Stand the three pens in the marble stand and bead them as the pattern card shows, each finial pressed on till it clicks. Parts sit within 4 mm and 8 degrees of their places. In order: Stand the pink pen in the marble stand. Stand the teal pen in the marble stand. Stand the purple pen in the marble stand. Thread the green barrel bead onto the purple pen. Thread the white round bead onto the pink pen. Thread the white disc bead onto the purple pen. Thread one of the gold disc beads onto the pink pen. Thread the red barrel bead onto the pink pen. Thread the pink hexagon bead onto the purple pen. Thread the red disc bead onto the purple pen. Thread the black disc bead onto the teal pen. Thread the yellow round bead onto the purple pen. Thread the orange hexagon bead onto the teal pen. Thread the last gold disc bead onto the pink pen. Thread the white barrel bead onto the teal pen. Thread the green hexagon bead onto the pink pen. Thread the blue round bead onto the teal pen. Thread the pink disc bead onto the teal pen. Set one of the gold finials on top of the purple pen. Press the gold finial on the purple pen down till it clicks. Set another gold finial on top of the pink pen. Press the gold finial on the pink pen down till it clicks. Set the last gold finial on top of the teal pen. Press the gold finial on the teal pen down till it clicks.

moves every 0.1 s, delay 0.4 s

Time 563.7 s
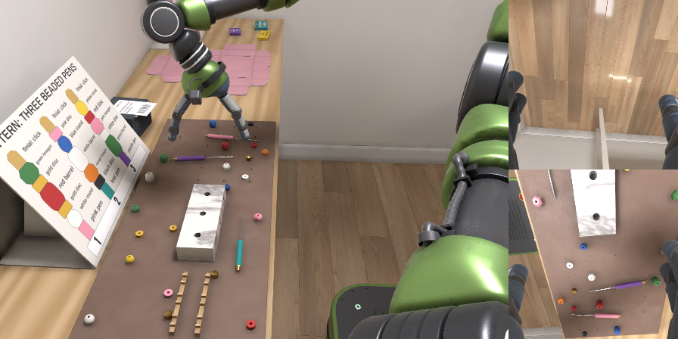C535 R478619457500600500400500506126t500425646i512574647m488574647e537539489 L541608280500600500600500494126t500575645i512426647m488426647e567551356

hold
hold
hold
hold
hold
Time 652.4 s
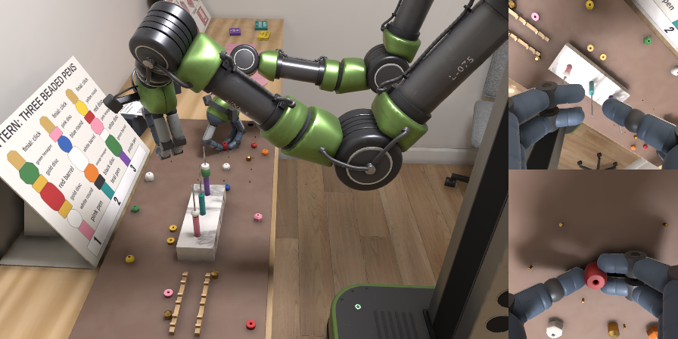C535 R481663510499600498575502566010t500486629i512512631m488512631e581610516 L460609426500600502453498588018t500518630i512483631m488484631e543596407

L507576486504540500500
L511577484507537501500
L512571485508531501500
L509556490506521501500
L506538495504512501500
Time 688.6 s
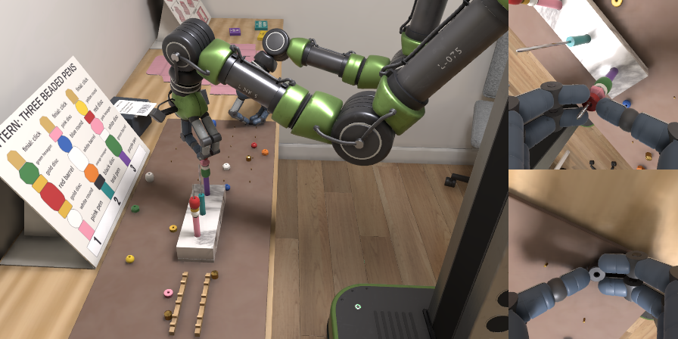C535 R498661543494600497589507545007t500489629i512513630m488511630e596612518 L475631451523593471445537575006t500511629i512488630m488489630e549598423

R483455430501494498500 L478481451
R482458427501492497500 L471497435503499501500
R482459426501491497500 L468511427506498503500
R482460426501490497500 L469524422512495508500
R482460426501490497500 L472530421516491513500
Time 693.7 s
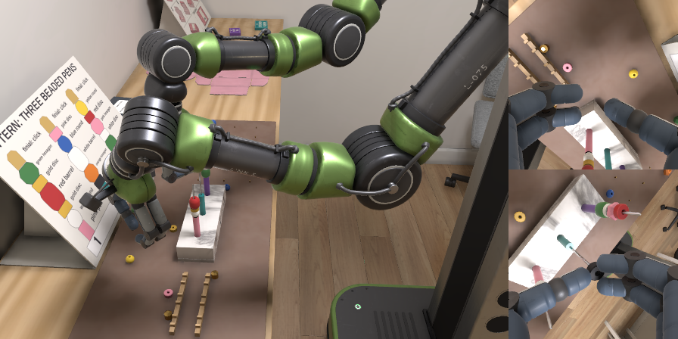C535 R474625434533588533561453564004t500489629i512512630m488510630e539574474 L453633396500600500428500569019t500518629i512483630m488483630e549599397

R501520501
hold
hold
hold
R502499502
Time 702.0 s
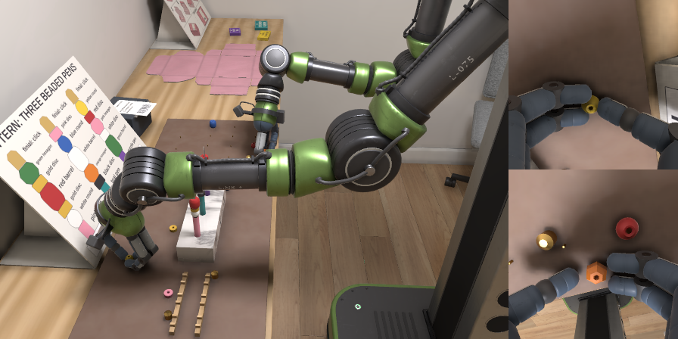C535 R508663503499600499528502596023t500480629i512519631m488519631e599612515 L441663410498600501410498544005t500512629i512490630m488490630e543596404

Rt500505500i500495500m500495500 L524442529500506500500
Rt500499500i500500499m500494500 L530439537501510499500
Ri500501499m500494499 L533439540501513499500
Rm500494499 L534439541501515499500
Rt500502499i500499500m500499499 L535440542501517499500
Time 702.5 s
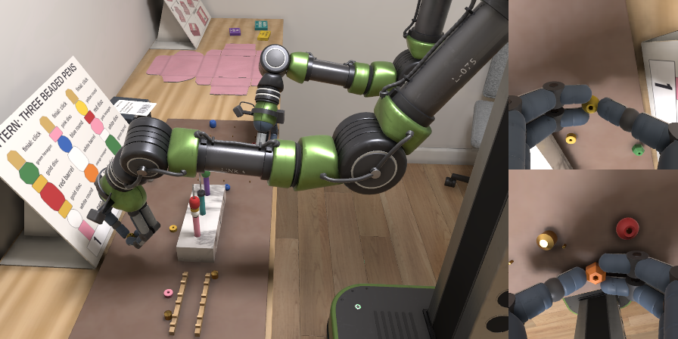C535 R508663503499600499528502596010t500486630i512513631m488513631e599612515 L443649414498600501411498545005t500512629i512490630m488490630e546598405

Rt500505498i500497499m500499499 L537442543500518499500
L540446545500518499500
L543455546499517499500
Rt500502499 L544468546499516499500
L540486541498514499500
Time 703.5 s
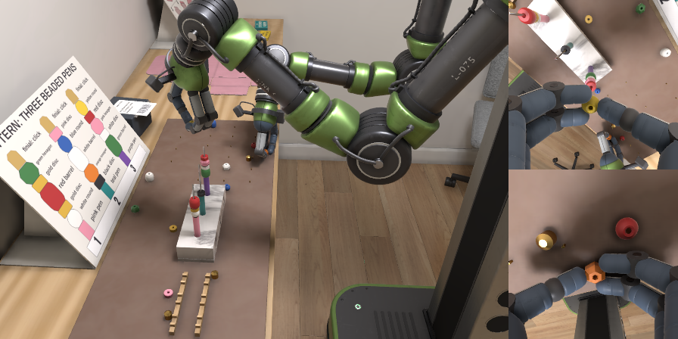C535 R508663504499600498528502596008t500486630i512514631m488509631e599612515 L473611450499600500438499578005t500512629i512490630m488490630e555602416

hold
hold
hold
L499507498
L497514496
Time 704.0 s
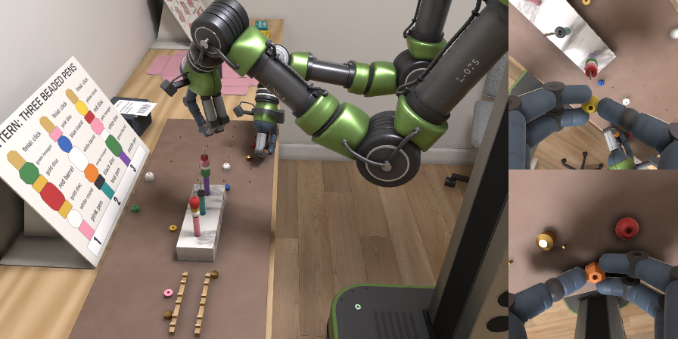C535 R508663504499600498528502596008t500486630i512514631m488509631e599612515 L477615452500600500440500580005t500512629i512490630m488490630e558604416

L496520496
L497520497
L499517498
L500514499
L501508499
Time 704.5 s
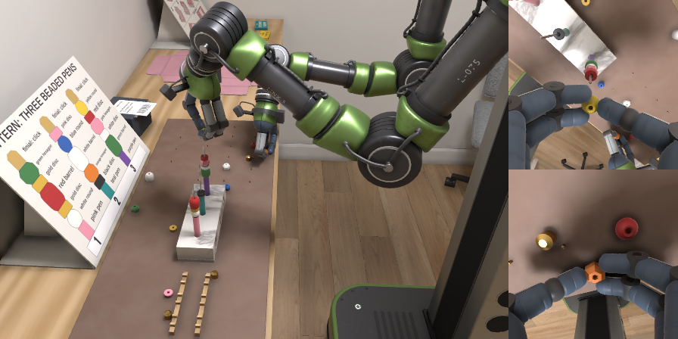C535 R508663504499600498528502596008t500486630i512514631m488509631e599612515 L476618452500600500441500580005t500512629i512490630m488490630e559604416

hold
hold
hold
L501503500
L501507500
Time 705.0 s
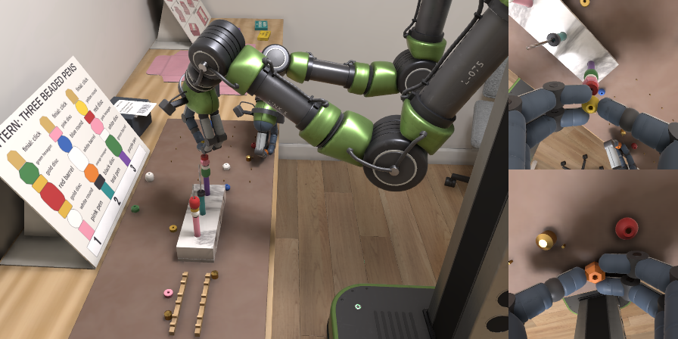C535 R508663504499600498528502596008t500486630i512514631m488509631e599612515 L475624451500600500440500580005t500512629i512490630m488490630e561605415

L501511499
L501511499
L501508499
hold
hold
hold
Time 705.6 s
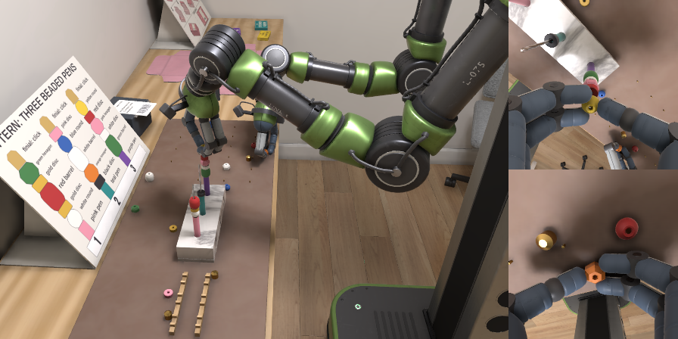C535 R508663504499600498528502596008t500486630i512514631m488509631e599612515 L475627451500600500440500580005t500512629i512490630m488490630e562605415

hold
R500492500 Lt500498499i500501500m500501500
R500483499 L501498500t500501500i500501500m500501500
R496470494 L501491500t500502500i500498500m500498500
R492460486 L501482498t500503500i500497500m500497500
R484452472 L498474491t500504500i500495500m500495500
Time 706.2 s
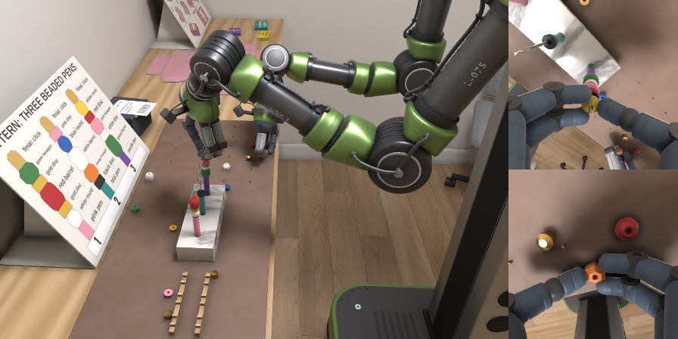C535 R508663504499600498528502596008t500486630i512514631m488509631e599612515 L475628451500600500440500580005t500512629i512490630m488490630e562606415

R476447460500501499500 L493471480t500505500i500494500m500494500
R471446450502504498500 L483475462
R470446445505507496500 L474483446499501499500
R470447441506510496500 L468499434498502499500
R471447440507513497500 L466512429498504498500
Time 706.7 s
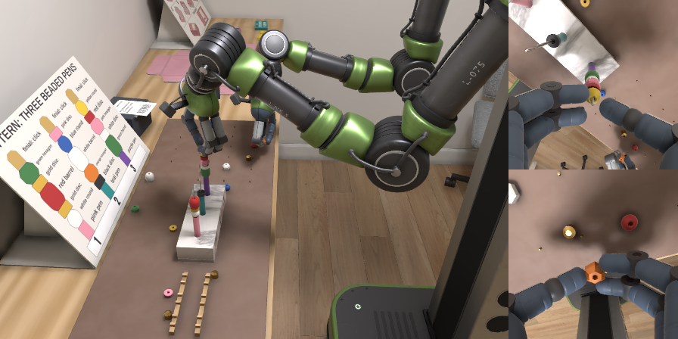C535 R505652500499600499528502596008t500486630i512514631m488509631e596612515 L475624451500600500440500580011t500515629i512487631m488487631e561605415

R473448439505516499500 L468525427498505499500
R474450438504517500500 L472532427499505499500
R474453436501518502500 L477532428500505501500
R474458434499518503500 L480529431501504502500
R474467432496518504500 L484519444501503502500
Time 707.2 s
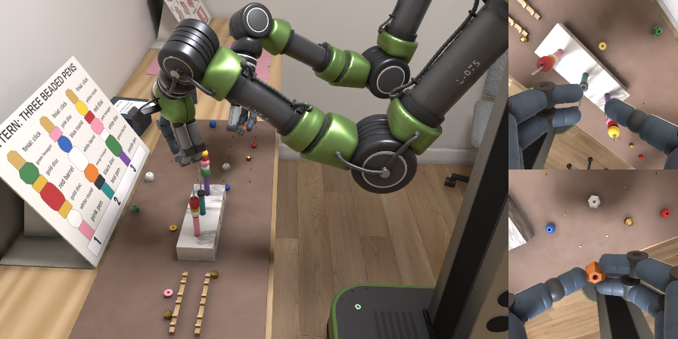C535 R493630478504600505537494593008t500486630i512514631m488509631e575608509 L465619430501600499442501581019t500519630i512483631m488482631e552601409

R475477432494516505500 L489511459
R479492440494513504500 L494504478500501501500
R484505452495509504500 L498500490
R490516470
R495519485t500503499i500497499
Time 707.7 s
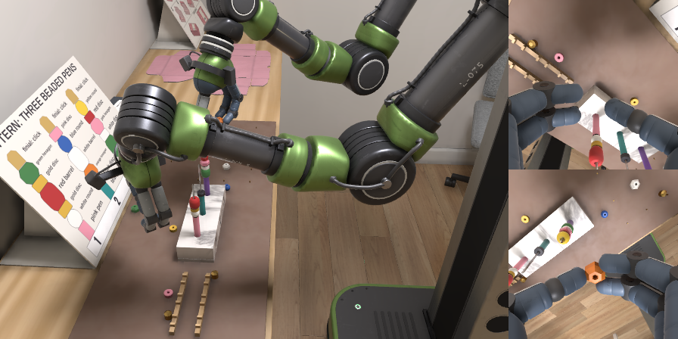C535 R481611449503600505561494579008t500486630i512514631m488509631e557597491 L454632399501600499448501585019t500519630i512483631m488482631e546598397

R499515495
Rt500502499
R501503501
L501499501
hold
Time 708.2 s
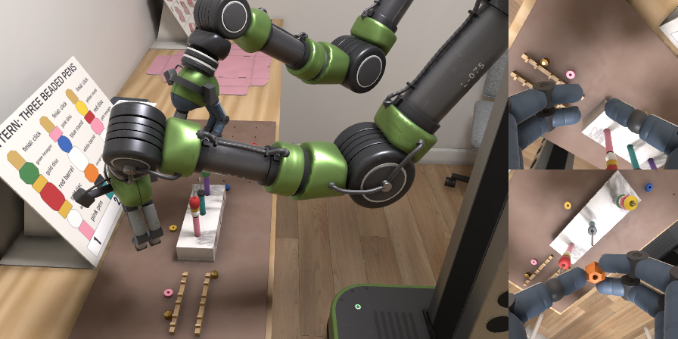C535 R476613433500600501569499572008t500486630i512513631m488509631e555594486 L453633395500600500448500586019t500519630i512483631m488482631e545597396

hold
hold
hold
R501499502 L501499502
hold
hold
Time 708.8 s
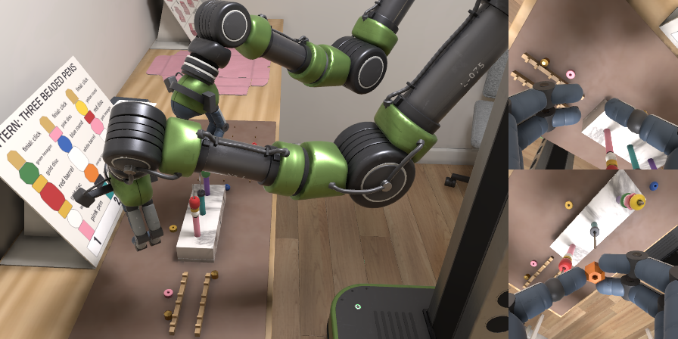C535 R475616432500600500569500572008t500486630i512513631m488509631e556595486 L453633395500600499448501586019t500519630i512483631m488482631e545597396

R500506504
R498512506
R498518507
R498519506
R500517504
R501513502
R501507501
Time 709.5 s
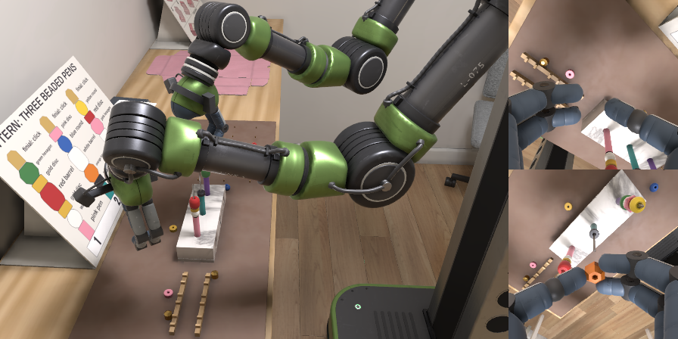C535 R475617433500600500569500572008t500486630i512513631m488509631e556595487 L453633396500600499448500586019t500519630i512483631m488482631e545597396

R501503500
hold
hold
R502493501i500497498
R502484500
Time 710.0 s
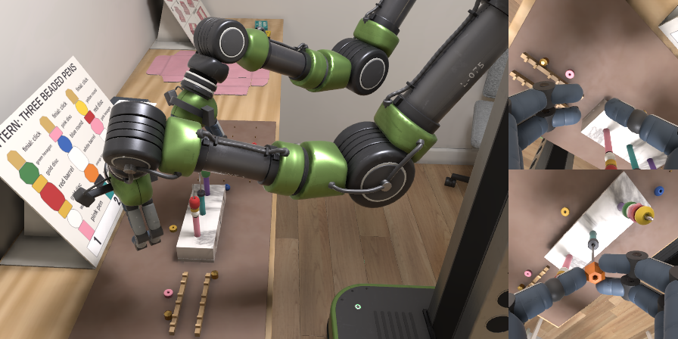C535 R474623434500600500569500572008t500486629i512513631m488509631e557596488 L453633396500600499448500586019t500519630i512483631m488482631e545597396

R504476498t500503499
R505474495t500502499i500498499
R505481496
Rm500499499
hold
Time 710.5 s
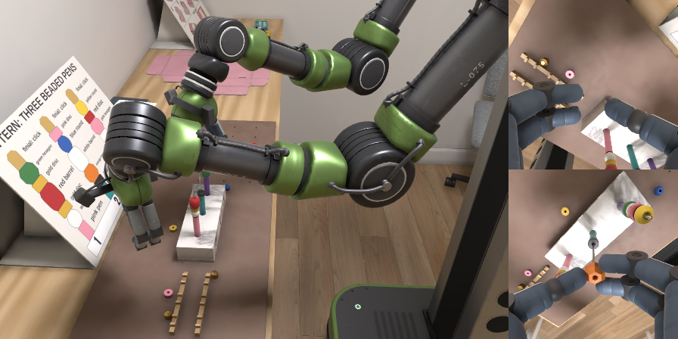C535 R474622434500600500569500572008t500486629i512513630m488509631e557596488 L453633396500600499448501586019t500519630i512483631m488482631e545597396

hold
hold
R499507503
R498514505
R498519505
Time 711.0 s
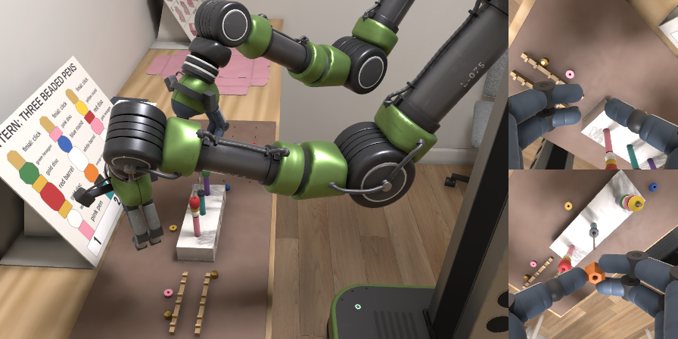C535 R475615433500600500569500572008t500486630i512513630m488509631e556595486 L453633395500600499448500586019t500519630i512483631m488482631e545597396

R499519504
R500517503
R501514502
R501508501
hold
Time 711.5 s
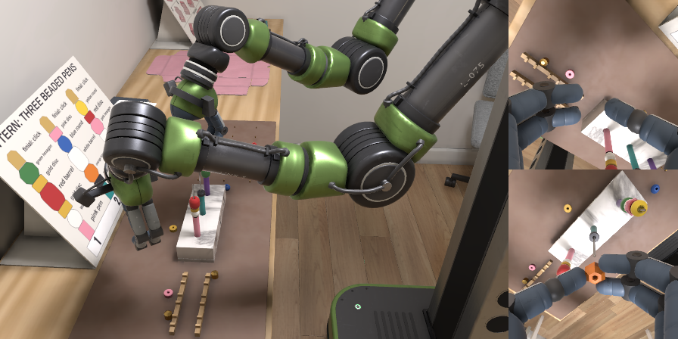C535 R474620434500600500569500572008t500486630i512513630m488509631e556596488 L453633396500600499448500586019t500519630i512483631m488482631e545597396

hold
hold
R501506501
R501515501
R501527501
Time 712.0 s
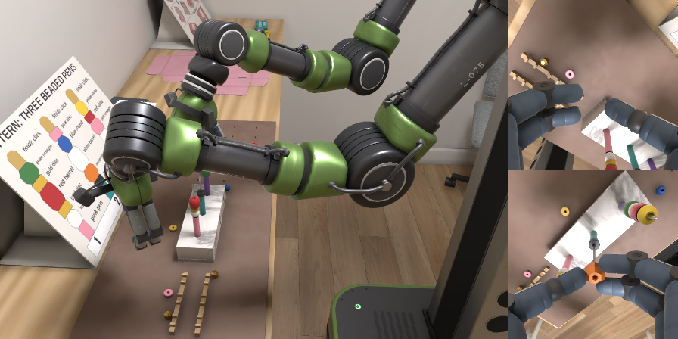C535 R474624434500600500569500572008t500486630i512513630m488509631e557596488 L453633396500600499448500586019t500519630i512483631m488482631e545597396

R501534501
R501534501
R502528501
R501517501
hold
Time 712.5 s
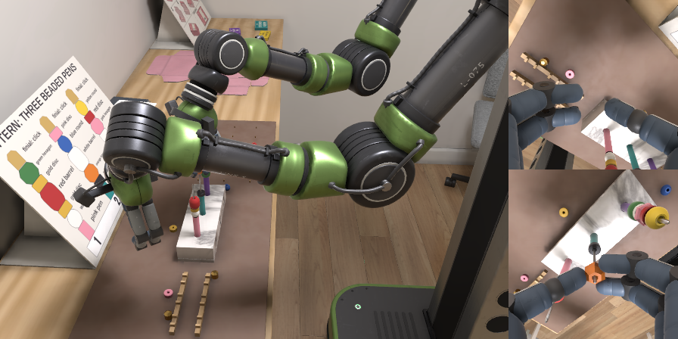C535 R474630434500600500569500572008t500486630i512513630m488509631e558597489 L453633396500600499448500586019t500519630i512483631m488482631e545597396

hold
hold
hold
Rt500501500i500499500m500499500
Rt500501500i500499500m500499500
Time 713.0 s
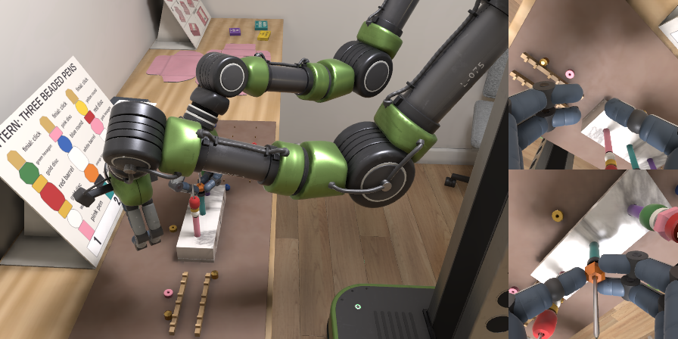C535 R474639434500600500569500572008t500486630i512513630m488509631e560598490 L453633396500600499448500586019t500519630i512483631m488482631e545597396

Rt500498500i500501500m500502500
Rt500497500i500503500m500503500
Rt500496500i500504500m500505500
Rt500494500i500507500m500510500
Rt500496500i500505500
Ri500502500
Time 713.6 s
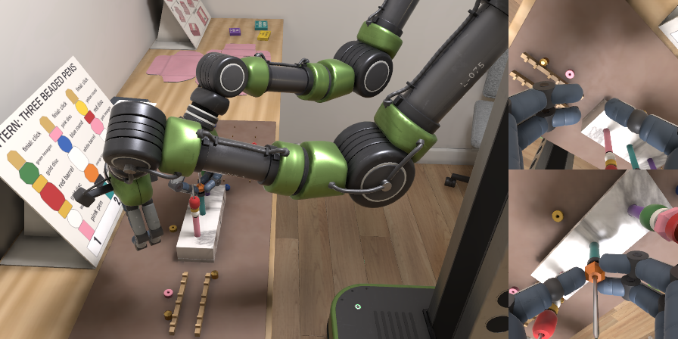C535 R474639434500600500569500572012t500484630i512514631m488511631e560598490 L453633396500600499448500586019t500519630i512483631m488482631e545597396

hold
hold
R502495501m500500499
R502487501
R501474501
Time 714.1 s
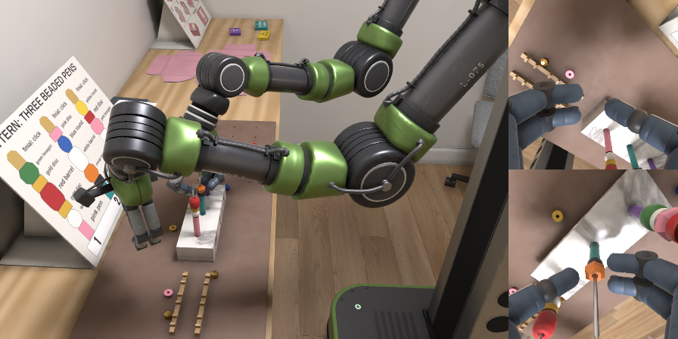C535 R474639434500600500569500572024t500479630i512520631m488520631e560598490 L453633396500600499448500586019t500519630i512483631m488482631e545597396

R501459500
R499453502
R496455506
R486466516 L501495501
R473478529500501499500 L501488501
R461493543500503499500 L501481506500502500500
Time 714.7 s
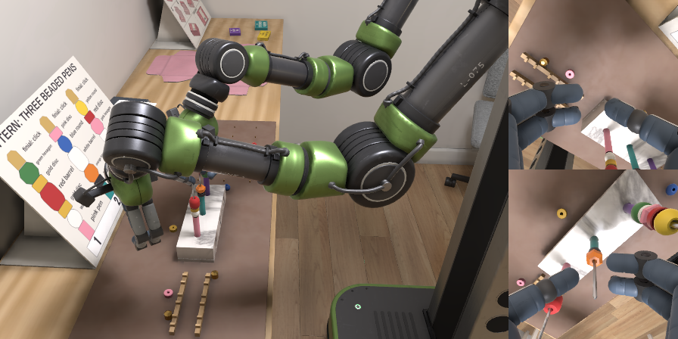C535 R474630434500600500569500572024t500479630i512520631m488520630e559598489 L453633396500600499448500586019t500519630i512483631m488482631e545597396

R453507553500506500500 L502477513500505500500
R451519557499509500500 L504479526501509500500
R452529559499511501500 L506486539501514500500
R456537558499513501500 L508500551502519500500
R460544556499514502500 L509516559502524500500
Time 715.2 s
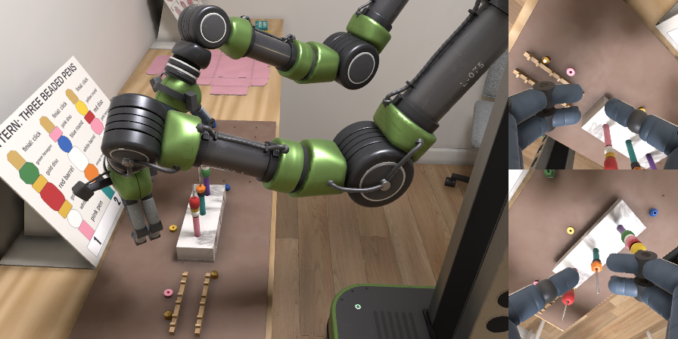C535 R465620443500600500570500571024t500479630i512520631m488520630e552594490 L453629396500600500449500586019t500519630i512483631m488482631e545597396

R465550551500514502500 L510531561503527500500
R472554543500513502500 L511543559504528500500
R480551532500511501500 L511549552504526501500
R490543519500508501500 L510552542504523501500
R496528508 L508547529504518501500
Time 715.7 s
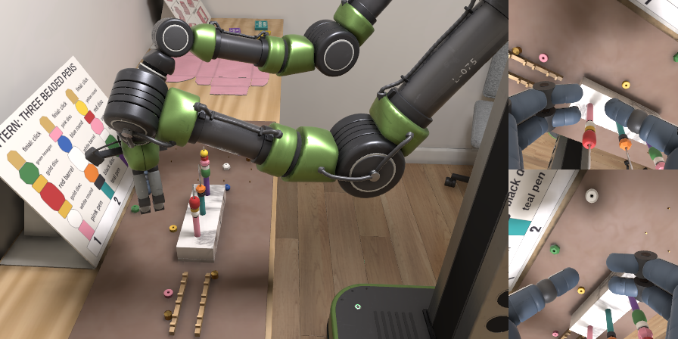C535 R445633466500600499581501559024t500479630i512520631m488520630e543590498 L455628414500600501471499596019t500519630i512483631m488482631e544596401

R500515502 L506538516
L504525507502505500500
R502501500 L502513502
hold
hold
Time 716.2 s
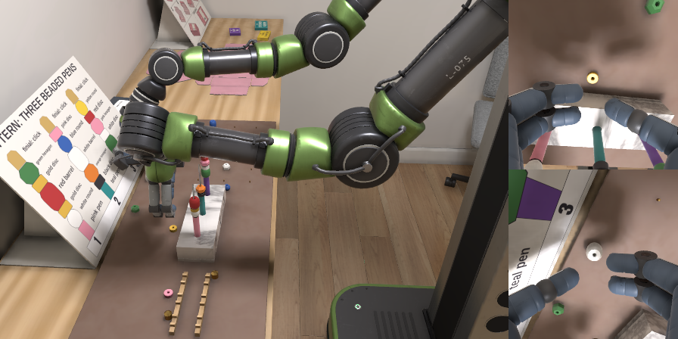C535 R438652476499600499588501548024t500479630i512520631m488520630e539586502 L458649433501600507505493600019t500519630i512483631m488482631e544597407

hold
hold
hold
R501499500
R501499499 L501499499
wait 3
R501505500 L501505501
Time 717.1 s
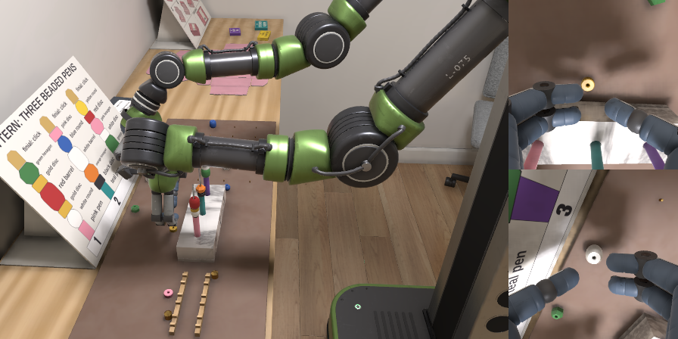C535 R438652476499600499588501548024t500479630i512520631m488520630e539587502 L459653433501600507506493600019t500519630i512483631m488482631e544597407

R500512501500500501500 L502512501500500501500
R500520501 L502521502
R500525501 L502525501
R501522501 L502524501
R501517500 L501518500
R501509500 L501510500
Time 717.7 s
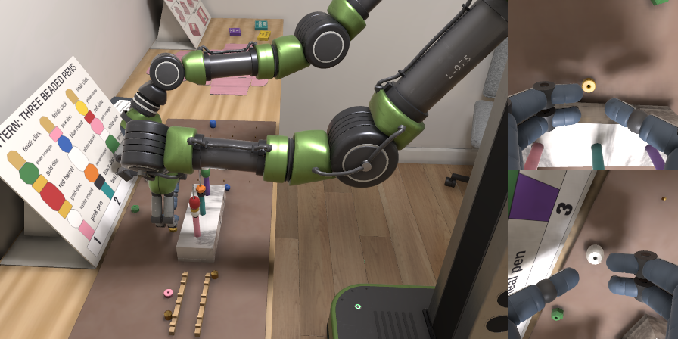C535 R438654476499600499588502548024t500479630i512520631m488520630e539586502 L459654433501600507506493600019t500519630i512483631m488482631e544597407

R502504500
hold
hold
hold
Lt500496500i500504500m500504500
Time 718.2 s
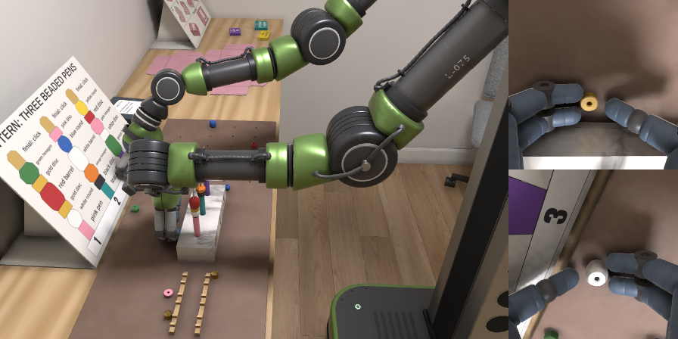C535 R438662476498600499588502548024t500479630i512520631m488520630e537584501 L459663433500600507506493600019t500519630i512483631m488482631e544596407

Lt500495500i500505500m500505500
Lt500495500i500505500
Lt500495500i500505500m500505500
Lt500495500i500505500m500505500
Lt500495500i500505500m500505500
